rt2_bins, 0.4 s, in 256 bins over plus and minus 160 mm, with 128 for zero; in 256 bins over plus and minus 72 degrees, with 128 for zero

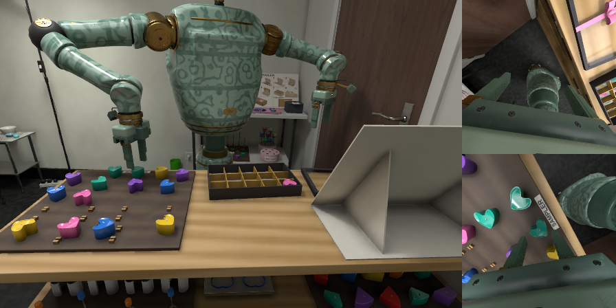R 247 -380 66, 0 1 -100, -70 72 1, 51. L 353 286 149, 0 -1 -100, 35 -94 1, 110. Base. Camera 985 -452 366, -82 45 -37, 47 88 2

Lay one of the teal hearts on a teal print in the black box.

0 128 128 115 128 128 129 138 128 128 128 128 128 128 0 128 128 128
